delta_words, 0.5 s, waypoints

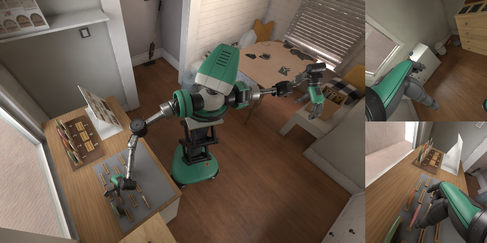R -341 1103 325, -25 95 -19, -59 1 81, 62, tips 15 -6 124, 15 99 125, 6 44 74, -10 40 66, -21 39 60. L 713 676 639, 0 100 0, -29 0 96, 96, tips 15 12 123, 21 -106 124, 4 -106 125, -13 -107 122, -28 -104 102. Base. Camera 1268, 5 79 61, 100 -6 0

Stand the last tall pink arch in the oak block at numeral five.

R right 8 down 37 near 21 tipnear 1 tipleft 1 close 1t500500500i500499500m500500500r500499499l500500498 L right 0 tipaway 0 B500500500
